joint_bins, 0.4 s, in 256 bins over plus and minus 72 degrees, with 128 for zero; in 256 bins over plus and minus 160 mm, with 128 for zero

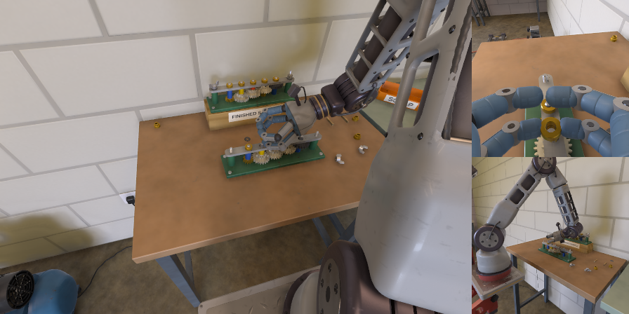R joints 30 32 124 58 75 -67, 707 -3 105, 10 89 -45, 99 -12 0, 2, tips 18 -13 127, 18 4 126, -18 15 131, -18 -15 130. Torso joints 377. Base. Head -15 48. Camera 301 169 497, 65 -18 -74, -26 -97 0

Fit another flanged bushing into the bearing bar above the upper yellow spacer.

128 129 128 128 129 127 3 128 128 128 128 128 128 128 128 128 128 128 128 128 128 128 128 128 128
